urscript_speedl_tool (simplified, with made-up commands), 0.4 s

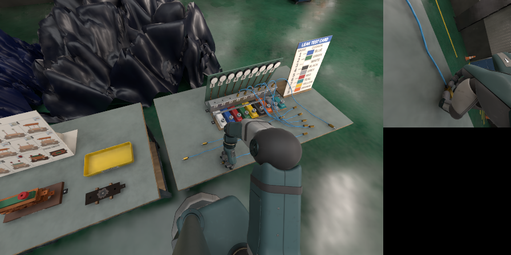R 188 771 202, -38 92 -11, 44 8 -90, 1, tips 18 37 104, 19 63 102, 6 44 68. Base. Head 70 60. Camera 1566, 0 86 50, 100 0 0

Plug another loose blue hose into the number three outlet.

speedl(in_tool([-0.021, -0.006, -0.051, 0.00, 0.00, 0.00]), a=5)
rq_move(255)
set_thumb([0.003, 0.007, -0.002])
set_index([0.003, -0.006, -0.002])
set_middle([0.000, 0.000, -0.007])
set_base([0.000, 0.000, 0.002])
set_head([0.00, 0.00])
